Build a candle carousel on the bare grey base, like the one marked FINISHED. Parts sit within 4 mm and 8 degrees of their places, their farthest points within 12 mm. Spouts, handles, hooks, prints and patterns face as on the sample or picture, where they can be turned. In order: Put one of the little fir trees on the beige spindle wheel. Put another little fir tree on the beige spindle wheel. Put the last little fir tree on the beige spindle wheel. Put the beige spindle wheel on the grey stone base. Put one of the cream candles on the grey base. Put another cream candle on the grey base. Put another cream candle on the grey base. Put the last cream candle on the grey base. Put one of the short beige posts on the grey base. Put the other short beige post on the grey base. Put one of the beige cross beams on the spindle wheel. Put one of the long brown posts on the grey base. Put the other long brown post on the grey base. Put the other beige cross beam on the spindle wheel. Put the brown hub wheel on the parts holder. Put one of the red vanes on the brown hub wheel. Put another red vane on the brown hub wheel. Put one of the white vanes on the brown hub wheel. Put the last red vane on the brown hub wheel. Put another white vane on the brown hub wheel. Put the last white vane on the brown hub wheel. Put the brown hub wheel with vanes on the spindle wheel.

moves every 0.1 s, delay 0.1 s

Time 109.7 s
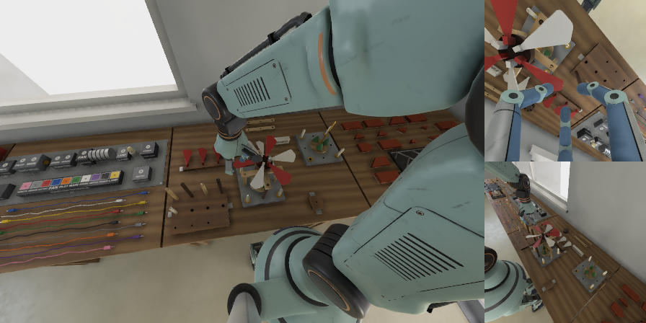C559 R485618315501600501408501461044t500470646i526515647m474515647e536505264

R445515479499487501500
R446517479499488501500
R446520479500488501500
R447523480500488501500
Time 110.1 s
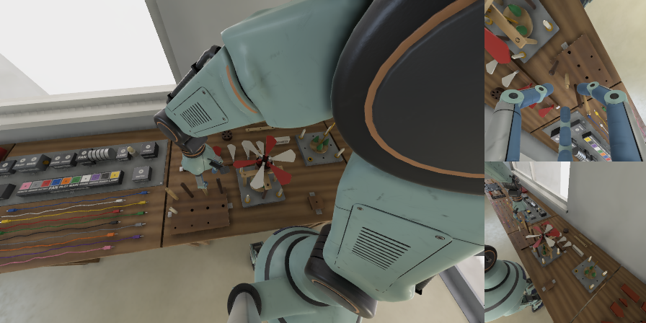C559 R465624307501600500416501446044t500470646i526515647m474515647e526508268

R448525480500489501500
R449528480499490501500
R451531480499491501500
R454535482500492501500
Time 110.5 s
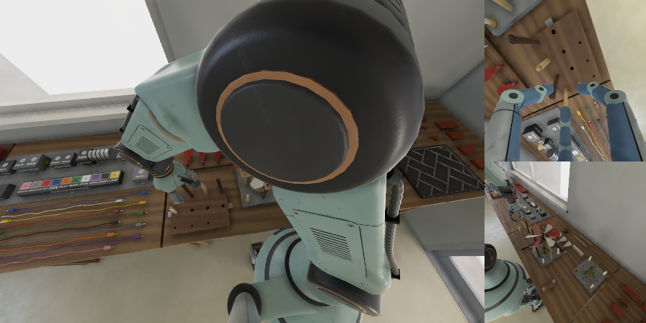C559 R440637297501600500427501432044t500470646i526515647m474515647e503519271

R458539483500493501500
R467542486500494501500
R476541490500496501500
R486532495500497502500
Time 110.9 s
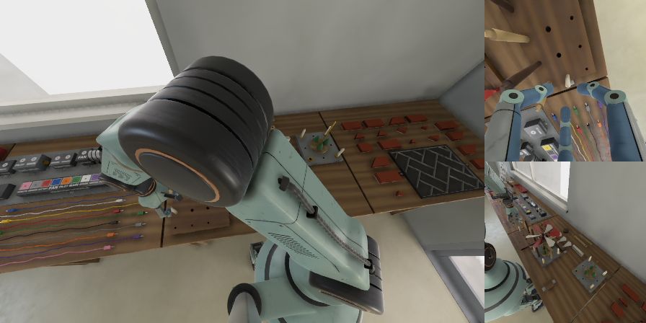C559 R427652292501600500432501426044t500470646i526515647m474515647e491528272

R494521498
R499510500
R500503500500500500500
hold
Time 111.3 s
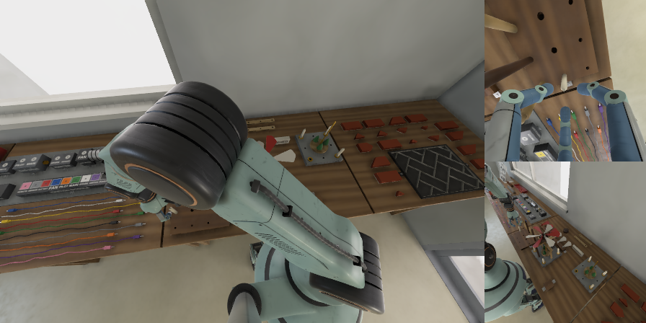C559 R425659291500600500434500425044t500470646i526515647m474515647e485534273

hold
R499507501t500511500i490494500m510494500
R499514501
R499523501t500511500i489494500m511493500
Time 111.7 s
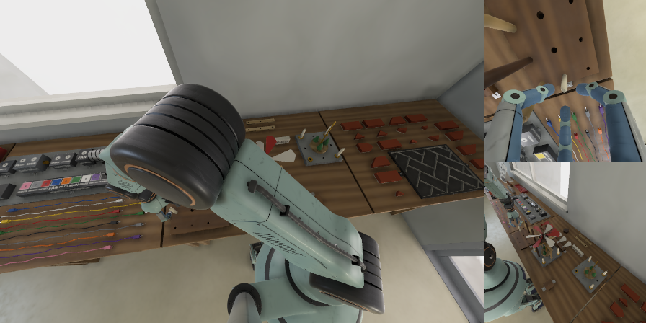C559 R425661291500600500434500425034t500475646i522513647m478513647e484535273

R499528501t500506500i494497499m505497499
R499525500t500508497i490494495m511494495
R500517500t500504500i496497500m505497500
R500508500t500503501
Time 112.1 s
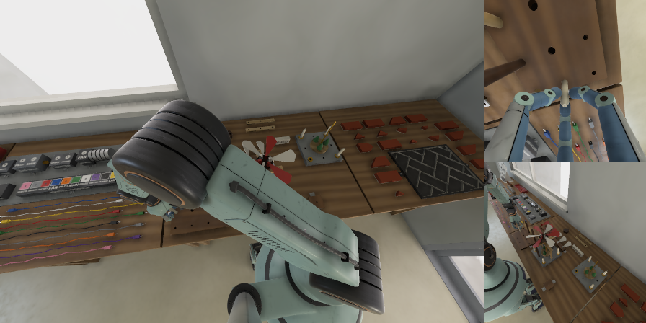C559 R425672291500600500434500425010t500486645i511506645m489506645e479542275

Rt500504499i495497498m504497498
R500501500t500515491i481489486m519489486
Rt500523484i471484475m528484475
Rt500520486i475486479m525486479
